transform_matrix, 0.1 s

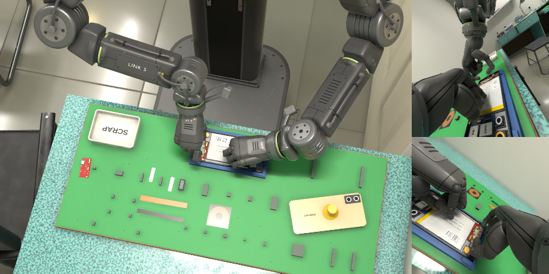R 416 47 38, -4 15 -99, 100 1 -4, 15, tips 14 21 91, 14 59 91, 5 37 61, -8 34 54, -18 33 49. L 415 119 37, 3 -39 -92, -29 88 -38, 0, tips 17 -37 67, 14 -43 105, 5 -36 63, -8 -34 55, -19 -33 50. Base. Camera 871 203 1462, -32 -10 -94, -22 98 -3
right matrix: -0.004 0.999 -0.037 0.416 0.988 0.010 0.154 0.047 0.154 -0.036 -0.987 0.038; gripper: 0.015; thumb: 0.014 0.021 0.091; index: 0.014 0.059 0.091; middle: 0.005 0.037 0.061; ring: -0.008 0.034 0.054; little: -0.018 0.033 0.049
left matrix: -0.956 -0.294 0.026 0.415 -0.280 0.876 -0.393 0.119 0.092 -0.383 -0.919 0.037; gripper: 0.000; thumb: 0.017 -0.037 0.067; index: 0.014 -0.043 0.105; middle: 0.005 -0.036 0.063; ring: -0.008 -0.034 0.055; little: -0.019 -0.033 0.050
base: 0.000 0.000 0.000

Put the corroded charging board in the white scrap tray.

right matrix: -0.004 1.000 -0.004 0.413 0.991 0.005 0.130 0.044 0.130 -0.003 -0.991 0.040; index: 0.014 0.058 0.092; middle: 0.005 0.037 0.063; ring: -0.008 0.033 0.055; little: -0.018 0.033 0.050
left matrix: -0.955 -0.294 0.026 0.415 -0.280 0.876 -0.393 0.119 0.093 -0.382 -0.919 0.036; thumb: 0.018 -0.037 0.067; index: 0.014 -0.047 0.105; little: -0.019 -0.032 0.051
